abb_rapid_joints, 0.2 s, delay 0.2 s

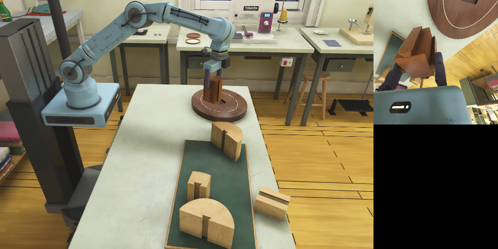R joints 5 48 -13 56 -18 92 -6, 697 -122 1063, 0 0 -100, 62 79 0, 65. Torso joints 530. Base. Camera 616 -1179 1558, -4 82 -57, 100 4 0
MoveAbsJ [5.0,47.5,-13.0,55.8,-17.9,92.4,-5.6], vmax, fine, tool0;
g_MoveTo 65.4;
Set_torso [530.0];
Set_base [0.0,0.0,0.0];

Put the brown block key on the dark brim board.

MoveAbsJ [-4.9,53.9,-17.0,44.5,-17.3,99.8,16.8], vmax, fine, tool0;
g_MoveTo 56.0;
